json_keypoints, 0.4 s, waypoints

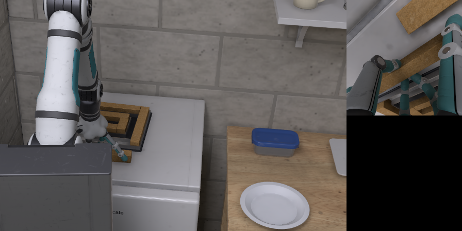R 507 -58 881, 14 -2 -99, 98 -15 14, 27, tips 0 -23 146, 104 -34 136, 11 18 146, -11 18 146, -108 -35 134. Base. Camera -1000 -148 2016, 83 -9 -55, -8 -100 5
{"arm": {"points": [490.4, -56.4, 999.8, 483.9, -54.8, 877.7, 530.3, -61.8, 884.3], "thumb": [0.0, -23.0, 146.5], "index": [104.5, -34.0, 136.5], "middle": [11.5, 17.7, 145.7], "ring": [-11.2, 17.7, 145.8], "little": [-107.8, -34.9, 133.6]}, "base": [0.0, 0.0, 0.000]}

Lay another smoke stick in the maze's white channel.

{"arm": {"points": [491.1, -56.2, 1030.3, 492.0, -55.5, 909.2, 523.7, -60.2, 913.7], "thumb": [0.0, -5.8, 137.1], "index": [100.3, -32.2, 139.2], "middle": [6.0, 6.0, 140.1], "ring": [-5.5, 5.4, 139.2], "little": [-99.3, -32.0, 139.7]}, "base": [-0.5, 0.0, 0.000]}
